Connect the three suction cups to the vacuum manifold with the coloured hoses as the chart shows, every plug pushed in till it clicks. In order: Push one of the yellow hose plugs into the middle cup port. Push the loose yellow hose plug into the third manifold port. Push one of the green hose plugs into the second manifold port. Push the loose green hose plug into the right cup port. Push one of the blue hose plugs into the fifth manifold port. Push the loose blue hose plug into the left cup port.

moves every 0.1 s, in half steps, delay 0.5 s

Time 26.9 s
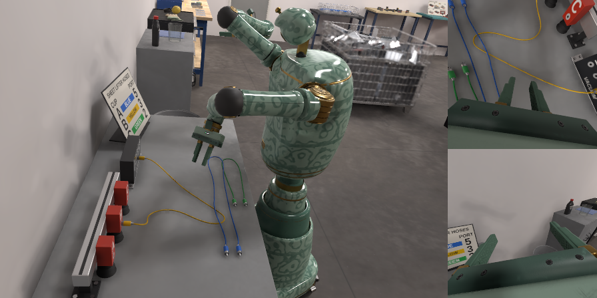C529 R511586730412516546541475588110e511559654 L497674537476584451409498542031e515595500

L565542475500460497500
L555540481500466497500
L543532486502472499500
L526518491502484499500
hold
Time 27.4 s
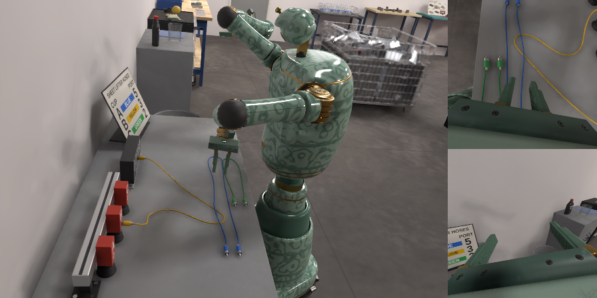C529 R511586730412516546541475588110e511559654 L519680529497585447400499503031e518605491

L500500500
hold
L500502497500500500490
L505514481500504500500
L507528464500506500500
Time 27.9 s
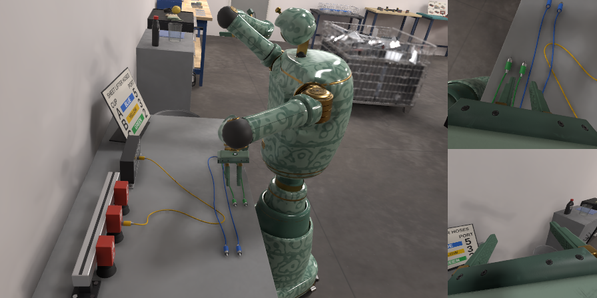C529 R511586730412516546541475588110e511559654 L529687525511585449402500479031e522614486

L506534459500508500500
L505534465
L505526478500504500500
L504520486
L502516490
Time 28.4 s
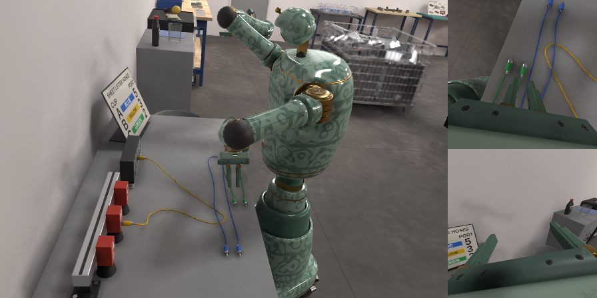C529 R511586730413516546541475588110e511559654 L530690523510585449402500481021e524614484

L501514492
L501508494
hold
hold
L502502499500500500479
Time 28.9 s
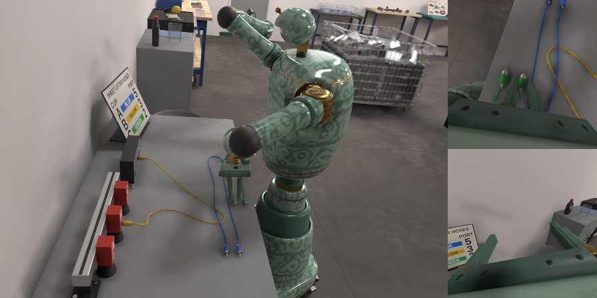C529 R511586730413516546541475588110e511559654 L531696516509585448401500484021e527617480

hold
hold
hold
hold
hold
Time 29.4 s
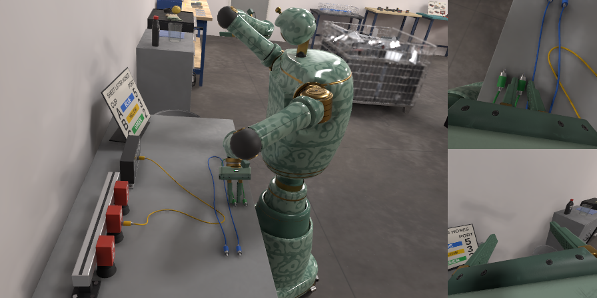C529 R511586730413516546541475588110e511559654 L531698515508585448401500484021e528618480

L502484499500500500500
L500466500500504500500
L493448504500516500500
L484438508500528500500
L466438515500534500500
L451446522497538500500
L437462531497540500500
